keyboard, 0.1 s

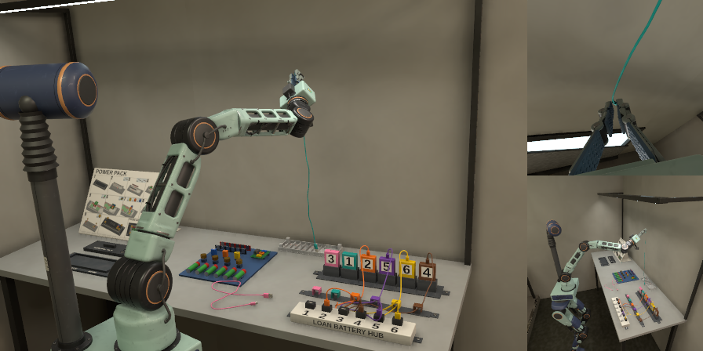R 97 131 1725, 4 -38 92, -77 57 27, 10. Base. Camera 1644, -2 26 97, 100 6 0

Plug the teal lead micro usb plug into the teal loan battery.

> x9
